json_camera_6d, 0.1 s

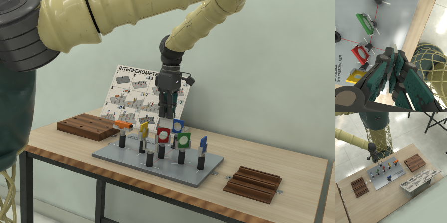R -2 5 1340, -8 96 28, -45 21 -87, 5. Base. Camera 590, 9 -96 -28
{"arm": {"position": [-0.002, 0.005, 1.340], "rotation": [0.890, 0.194, -0.414, -0.450, 0.213, -0.867], "gripper": 0.005}, "base": [0.000, 0.000, 0.000]}

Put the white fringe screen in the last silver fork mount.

{"arm": {"position": [-0.041, 0.019, 1.348], "rotation": [0.889, 0.201, -0.412, -0.450, 0.211, -0.868], "gripper": 0.000}, "base": [0.000, 0.000, 0.000]}
